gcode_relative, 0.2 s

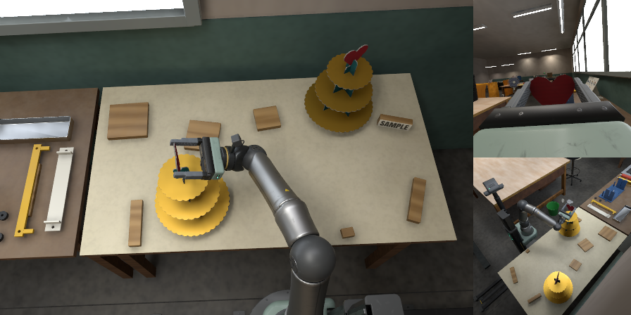R 350 -426 362, 93 11 35, 12 -99 -1, 87. Base. Camera 181 51 1314, 1 -44 -90, -100 4 -3

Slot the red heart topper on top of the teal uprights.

G91 G1 X-0.8 Y0.1 Z-7.1 A0.0 B-0.1 C0.5 S81.8
